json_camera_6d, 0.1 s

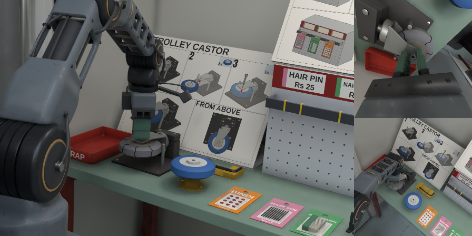R -85 32 1392, -6 95 30, 13 30 -94, 20. Camera 1342, 6 -96 -28
{"arm": {"position": [-0.085, 0.032, 1.392], "rotation": [0.990, 0.022, 0.140, 0.127, 0.302, -0.945], "gripper": 0.020}}

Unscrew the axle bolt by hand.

{"arm": {"position": [-0.085, 0.032, 1.392], "rotation": [0.934, 0.160, -0.320, -0.352, 0.250, -0.902], "gripper": 0.020}}
